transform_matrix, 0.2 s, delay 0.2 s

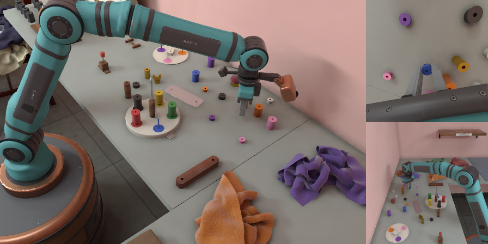R 721 -502 47, 0 0 -100, 72 69 0, 20. Base. Camera 28 -1089 817, 44 58 -69, 81 -58 3
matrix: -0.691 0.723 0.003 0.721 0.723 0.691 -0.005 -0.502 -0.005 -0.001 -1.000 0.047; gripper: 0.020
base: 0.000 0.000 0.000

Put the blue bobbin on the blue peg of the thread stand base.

matrix: -0.230 0.973 0.003 0.632 0.973 0.230 -0.004 -0.466 -0.004 0.002 -1.000 0.113; gripper: 0.000
